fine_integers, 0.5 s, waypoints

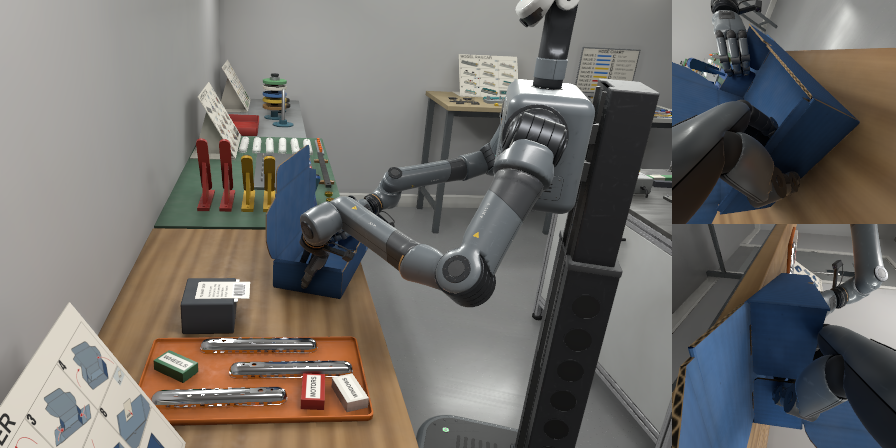R 543 -132 41, 81 26 -52, -19 96 20, 0, tips 17 41 122, 25 60 122, 6 56 125, -14 59 121. L 533 147 32, 33 6 -94, -2 100 6, 20, tips 17 -30 122, 25 -67 124, 6 -66 124, -14 -66 121. Base. Camera 173 1364 693, 22 -90 -37, -97 -26 5
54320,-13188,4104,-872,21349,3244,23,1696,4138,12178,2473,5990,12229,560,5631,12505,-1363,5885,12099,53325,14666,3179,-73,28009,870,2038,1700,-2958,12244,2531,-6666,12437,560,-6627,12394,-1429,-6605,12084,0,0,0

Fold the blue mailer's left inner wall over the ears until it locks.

54207,-13156,3279,-910,21127,3193,0,1869,5136,11809,2487,5966,12222,560,4878,12170,-1355,5587,11988,53551,14799,2669,-15,27749,793,288,1788,-4223,11921,2427,-5615,12214,560,-6208,12296,-1415,-6251,11983,-2,0,-3
